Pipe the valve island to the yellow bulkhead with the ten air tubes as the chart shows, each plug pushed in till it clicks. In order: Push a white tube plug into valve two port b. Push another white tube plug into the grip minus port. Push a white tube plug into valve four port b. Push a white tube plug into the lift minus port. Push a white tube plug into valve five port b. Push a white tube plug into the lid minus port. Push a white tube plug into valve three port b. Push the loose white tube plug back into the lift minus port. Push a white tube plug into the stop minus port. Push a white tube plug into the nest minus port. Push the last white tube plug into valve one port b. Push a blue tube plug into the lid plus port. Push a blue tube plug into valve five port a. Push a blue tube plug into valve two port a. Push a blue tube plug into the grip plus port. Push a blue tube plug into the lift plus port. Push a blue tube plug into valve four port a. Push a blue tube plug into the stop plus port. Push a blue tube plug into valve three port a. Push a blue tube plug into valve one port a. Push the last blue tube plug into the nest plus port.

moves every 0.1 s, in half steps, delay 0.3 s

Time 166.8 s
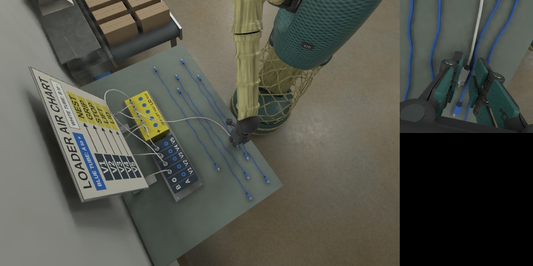C570 R553738328500600500586500551020e537590406

hold
R500500500500500500480
hold
hold
hold
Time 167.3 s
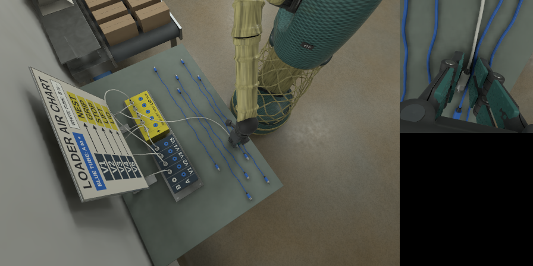C570 R552741329500600500586500551020e537591404

hold
hold
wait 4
R500488500
R500472500501500502500
R499448498502498504500
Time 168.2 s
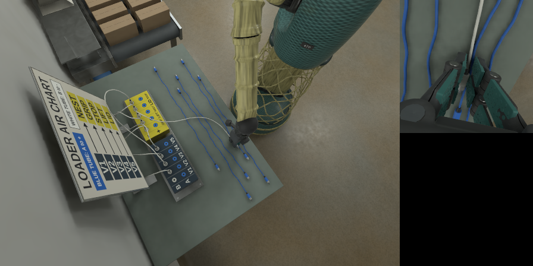C570 R552741328500600500586500551012e537592404

R498428496502494506500
R489408489504488509500
R477394481504480514500
R463390470503476518500
R452392459503474523500
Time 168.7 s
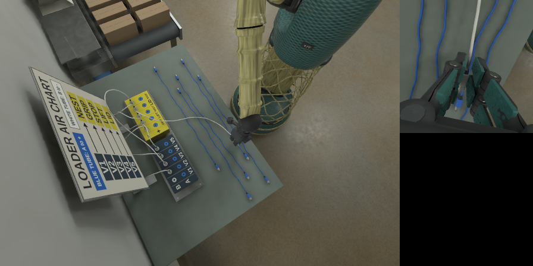C570 R552730328498600501585502553012e539585409

R441400449503472527500
R435404443504468529500
R429408441502468532500
R428408442501468534500
R429408441500466537500
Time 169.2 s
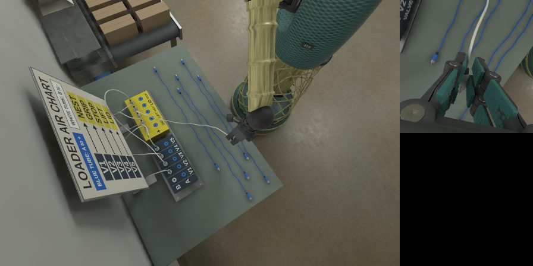C570 R541701319479598501569514571012e545574415

R430408438500466537500
R430408438500468537500
R427410440498468538500e537490489
R420416440499468539500
R415420438499470539500
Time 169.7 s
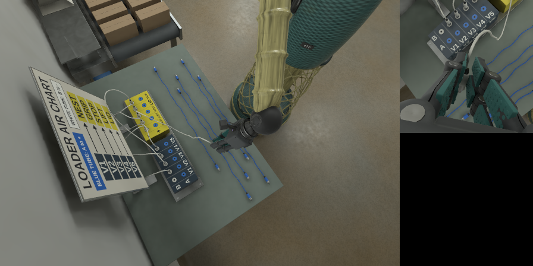C570 R521675303452587492538529588012e553571414

R406434438499470539500
R398446439497470540500
R392456439497472540500
R391462442499474539500
R389470443499476539500
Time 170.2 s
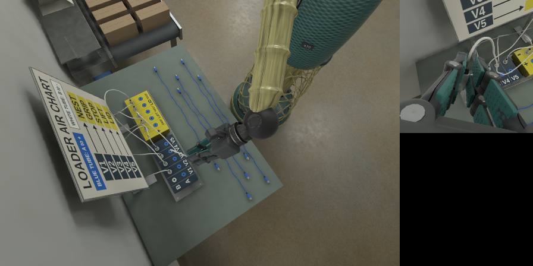C570 R499653287429566475500535594012e558571411

R390478445498478538500e487548460
R401508451501480534500e491558452
R419546463503482533500e495566448
R465588484504486531500e517552452
R512614508505490528500e534536457
